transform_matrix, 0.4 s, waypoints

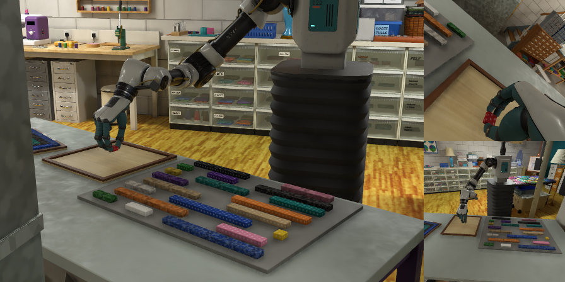R 485 -530 890, 2 -1 -100, 92 -39 2, 18, tips 16 30 124, 24 62 126, 7 63 125, -10 41 57, -22 42 52. Base. Camera 1801 169 1316, -92 -28 -27, -29 96 0
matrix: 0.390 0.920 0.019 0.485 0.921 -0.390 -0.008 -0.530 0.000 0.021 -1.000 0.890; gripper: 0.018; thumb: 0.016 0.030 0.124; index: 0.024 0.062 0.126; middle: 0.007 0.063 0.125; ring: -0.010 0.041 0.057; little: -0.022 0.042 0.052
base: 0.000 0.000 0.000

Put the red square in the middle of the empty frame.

matrix: 0.391 0.920 0.019 0.478 0.920 -0.391 -0.010 -0.543 -0.001 0.021 -1.000 0.882; gripper: 0.003; thumb: 0.016 0.038 0.123; index: 0.023 0.058 0.125; middle: 0.006 0.060 0.125; ring: -0.011 0.042 0.057; little: -0.021 0.042 0.052
